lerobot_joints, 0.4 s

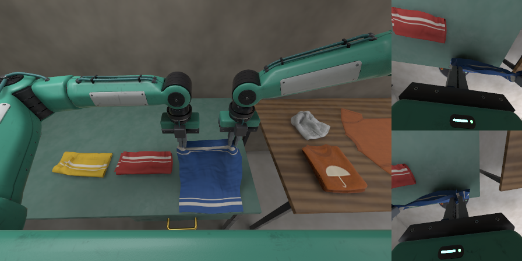R joints 116 34 -121 122 105 -67 78, 448 -129 1064, -7 0 -100, 2 -100 0, 9. L joints 87 27 -88 117 92 -91 90, 444 44 1061, -7 0 -100, 0 -100 0, 2. Torso joints 717. Base. Head 0 50. Camera 130 0 1505, 64 0 -77, 0 -100 0
{"right_j1.pos": 116.2, "right_j2.pos": 33.9, "right_j3.pos": -120.9, "right_j4.pos": 122.3, "right_j5.pos": 105.0, "right_j6.pos": -66.9, "right_j7.pos": 77.7, "right_grip.pos": 8, "left_j1.pos": 87.2, "left_j2.pos": 27.1, "left_j3.pos": -88.4, "left_j4.pos": 117.1, "left_j5.pos": 91.7, "left_j6.pos": -91.4, "left_j7.pos": 90.3, "left_grip.pos": 2, "t1.pos": 717.1, "forward.pos": 0.0, "left.pos": 0.0, "turn_left.pos": 0.0, "pan.pos": -0.1, "tilt.pos": 50.0}

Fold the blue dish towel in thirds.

{"right_j1.pos": 113.2, "right_j2.pos": 31.9, "right_j3.pos": -123.8, "right_j4.pos": 117.6, "right_j5.pos": 99.1, "right_j6.pos": -63.2, "right_j7.pos": 76.8, "right_grip.pos": 5, "left_j1.pos": 85.2, "left_j2.pos": 26.8, "left_j3.pos": -90.9, "left_j4.pos": 112.6, "left_j5.pos": 85.1, "left_j6.pos": -88.8, "left_j7.pos": 85.7, "left_grip.pos": 0, "t1.pos": 717.2, "forward.pos": -0.1, "left.pos": -0.2, "turn_left.pos": 0.0, "pan.pos": -0.1, "tilt.pos": 50.1}
